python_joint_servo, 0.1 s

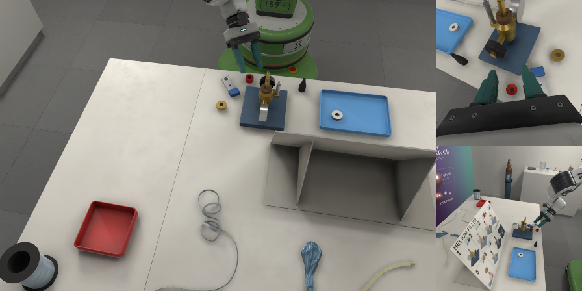R joints -27 73 136 112 -22 -96 34, 699 -4 75, 60 42 -68, 57 -82 0, 45. Torso joints 542. Base. Camera 1488 98 829, -54 -15 -83, -22 97 -3
arm.servo_j([-0.478, 1.277, 2.382, 1.958, -0.386, -1.678, 0.597])
arm.gripper.move(0.045)
torso.move(0.542)
base.move(0.000, 0.000, 0.000)

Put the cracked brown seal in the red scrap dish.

arm.servo_j([-0.501, 1.333, 2.258, 1.938, -0.520, -1.757, 0.617])
